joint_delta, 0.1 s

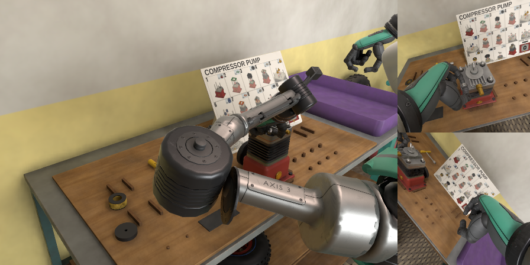R joints 116 91 -65 115 105 -88 7, 417 -343 285, 1 1 -100, 93 37 1, 5, tips 17 32 106, 18 62 108, 7 43 74, -10 40 66, -21 39 59. L joints 123 50 -93 134 68 -71 106, 448 30 180, 7 -42 -90, -99 -12 -3, 3, tips 21 -33 107, 19 -58 108, 7 -45 63, -10 -43 56, -22 -42 51. Torso joints 196. Base. Camera -26 659 578, 69 -56 -46, -63 -78 1

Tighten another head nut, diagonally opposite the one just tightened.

R500499500499500500500501t500500500i500500500m500500500r500500500l499500500 L498501499499501502497503t499502500i499499500m500500500r500501501l500500500
